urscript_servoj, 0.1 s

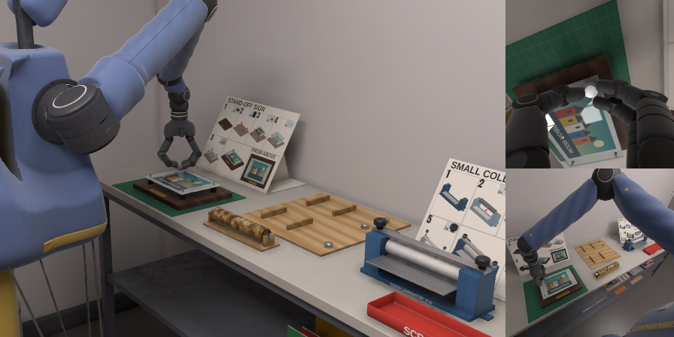R joints 120 -17 -132 84 -40 33 -139, 725 292 60, 0 1 -100, 90 -44 0, 13, tips 0 -19 158, 15 18 160, -15 16 161. Torso joints 694. Camera -678 -1639 766, 64 71 -29, 74 -67 1
servoj([2.0860, -0.2951, -2.3077, 1.4662, -0.7046, 0.5686, -2.4246])
rq_move(234)
set_thumb([0.000, -0.019, 0.158])
set_index([0.015, 0.018, 0.160])
set_middle([-0.015, 0.016, 0.161])
set_torso([0.694])

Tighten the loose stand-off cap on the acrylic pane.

servoj([2.0240, -0.2563, -2.2161, 1.4477, -0.8445, 0.5159, -1.9934])
rq_move(255)
set_thumb([0.000, -0.006, 0.151])
set_index([0.015, 0.005, 0.154])
set_middle([-0.015, 0.004, 0.154])
